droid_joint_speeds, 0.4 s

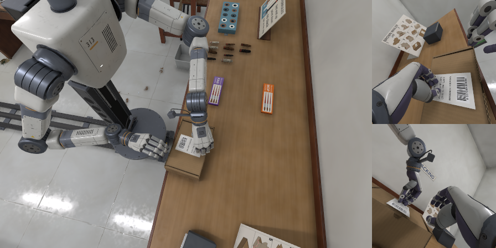R joints -31 28 -15 128 85 29 -76, 434 -221 935, 88 -4 -47, 47 6 88, 33, tips 15 23 124, 21 70 125, 4 70 125, -13 71 122, -28 73 109. L joints 72 8 -89 78 61 -48 20, 558 -143 892, 1 -2 -100, -55 83 -2, 13, tips 16 -33 124, 21 -60 125, 4 -61 125, -12 -61 122, -28 -63 109. Torso joints 726. Base. Camera 629 -393 1676, -18 38 -90, 93 38 -3

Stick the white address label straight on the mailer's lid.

[-0.30, 0.81, 0.70, 0.16, 1.38, -0.28, -0.25, 0.53, 0.000, -0.013, 0.000, 0.000, 0.014, 0.000, 0.000, 0.014, 0.000, 0.000, 0.013, 0.000, 0.000, 0.014, 0.000, -0.04, 0.07, -0.04, 0.35, -0.26, -0.11, 0.35, 0.90, 0.006, -0.002, -0.001, 0.000, -0.001, -0.001, 0.000, -0.001, 0.000, 0.000, 0.000, 0.000, 0.000, 0.000, 0.000, 0.001, 0.000, 0.000, 0.000]
